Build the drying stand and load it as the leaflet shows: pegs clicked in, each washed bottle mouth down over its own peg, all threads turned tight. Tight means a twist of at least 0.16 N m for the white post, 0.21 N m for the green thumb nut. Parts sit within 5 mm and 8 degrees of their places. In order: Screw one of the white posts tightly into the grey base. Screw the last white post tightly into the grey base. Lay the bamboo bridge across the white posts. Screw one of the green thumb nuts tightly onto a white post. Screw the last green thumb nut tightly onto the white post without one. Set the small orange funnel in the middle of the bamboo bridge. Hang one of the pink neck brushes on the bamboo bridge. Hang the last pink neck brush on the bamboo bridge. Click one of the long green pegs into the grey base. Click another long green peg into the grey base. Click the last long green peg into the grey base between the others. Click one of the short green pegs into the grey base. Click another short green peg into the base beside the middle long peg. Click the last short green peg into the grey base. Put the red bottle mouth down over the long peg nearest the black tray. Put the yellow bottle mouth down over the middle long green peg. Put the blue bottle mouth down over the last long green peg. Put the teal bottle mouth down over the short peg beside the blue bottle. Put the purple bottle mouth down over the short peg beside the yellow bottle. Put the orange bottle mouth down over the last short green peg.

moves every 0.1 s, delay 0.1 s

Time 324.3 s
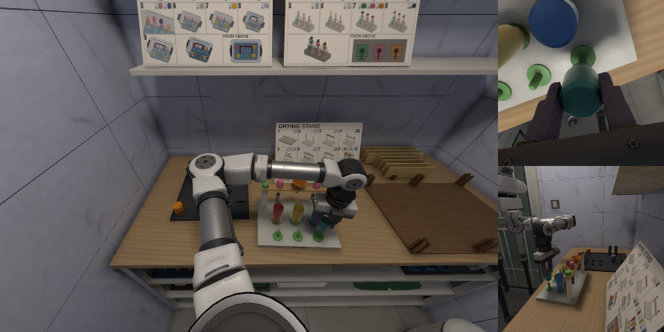C541 R565634327499600499598500480036e475578332

R500500500
hold
hold
R499504500
R500508501501500500500
R500512501
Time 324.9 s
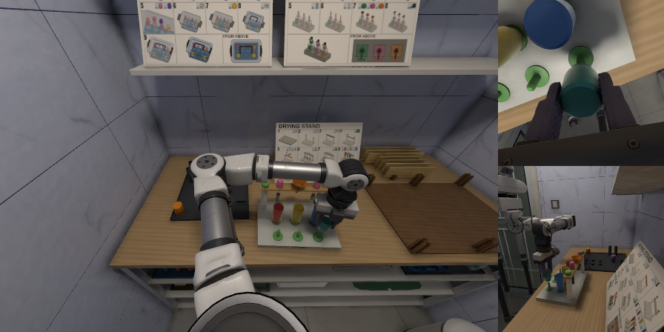C541 R565635327499600500598501479036e475579332

R500514500
R500518500
R500520500
R500518500
R500513500
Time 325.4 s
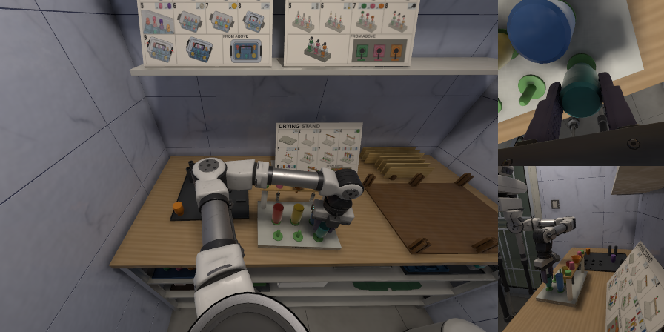C541 R565644327499600500598501479036e475583332

R500507500
hold
hold
hold
R500500500500500501516
hold
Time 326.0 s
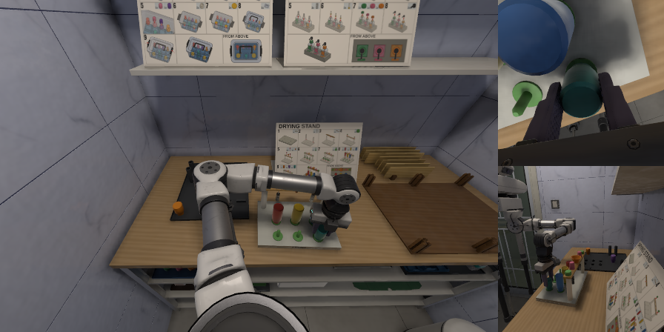C541 R565647327499600500598501479036e476584332

hold
hold
hold
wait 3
R500489500
R500476500
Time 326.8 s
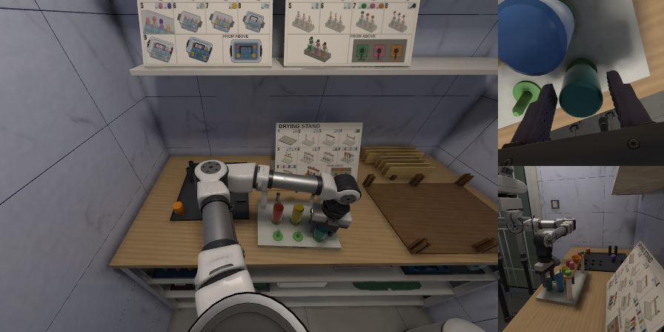C541 R565646327498600500598502479052e476583332

R499462500
R498453502500499500500e498481499
R492451507500496500500e491478496
R484454512500493500500e485477493
R475461520500490500500e477482490
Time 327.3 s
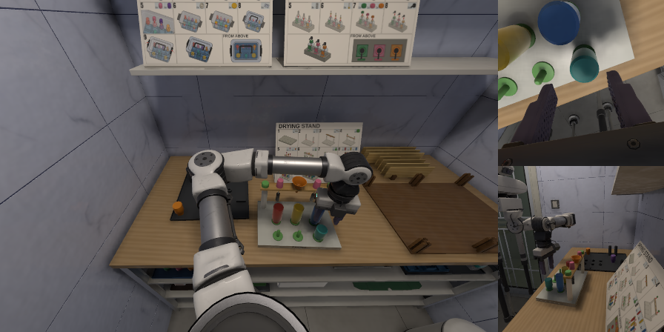C541 R562623329499600501599501483052e472570330

R468470526499488500500e472488488
R463479530499486500500e469493486
R460485532500484500500e468485482
R459487533500483500500e471478480
R459488534500484500500e474484481
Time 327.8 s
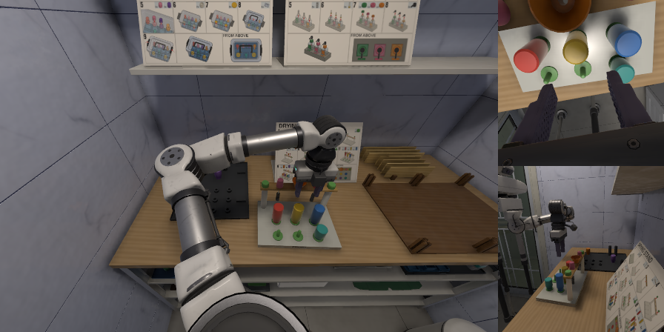C541 R544610344499600500600501509052e456563322

R459490534500484500500
R458493534500484501500
R458496534501484501500
R458499533501483500500
R458503533500483500500
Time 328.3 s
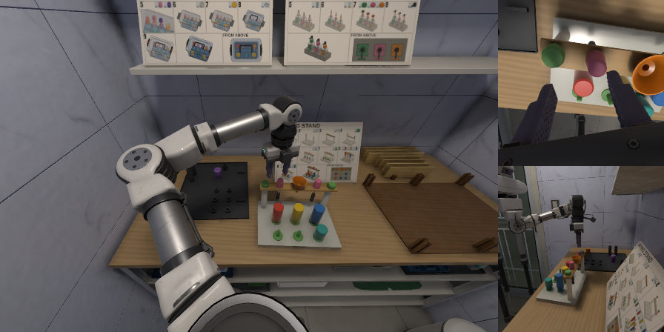C541 R521605363499600500592501539052e446561315

R459507534500484500500
R459510534501484500500
R459513533501484501500
R460516532500484501500
R461519532500485500500
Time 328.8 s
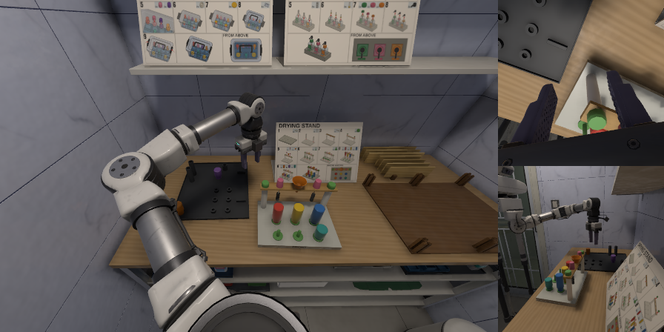C541 R499610381499600499576501565052e442564313

R462521531501485500500
R462523530501485500500
R463524530500485500500
R464524531500485501500
R464525530501486501500
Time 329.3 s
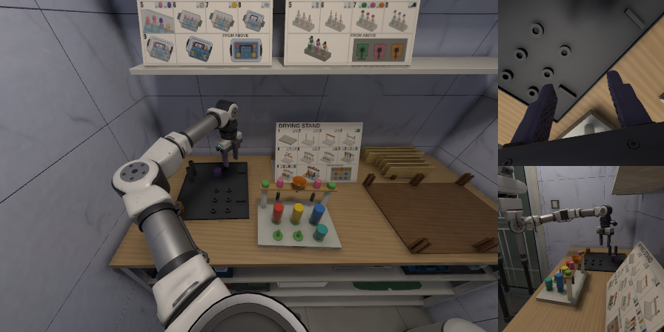C541 R478622398500600498554501584052e445571316

R466525529501487500500
R471526524501489500500
R478525519501491501500
R487522512501494501500
R496516506
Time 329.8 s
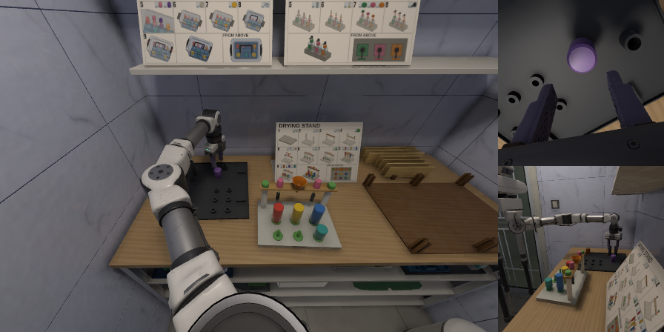C541 R462636411500600499535501594052e453578322

R500509502
R500503500500500500500
hold
hold
R501508500
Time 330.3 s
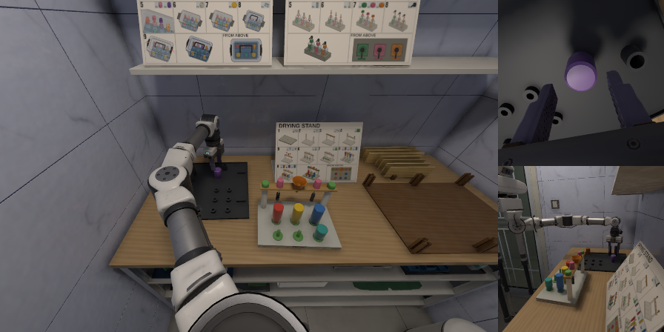C541 R461639412500600499534501594052e453579322

R501516500
R500522500
R500523500
R500520500
R500514501
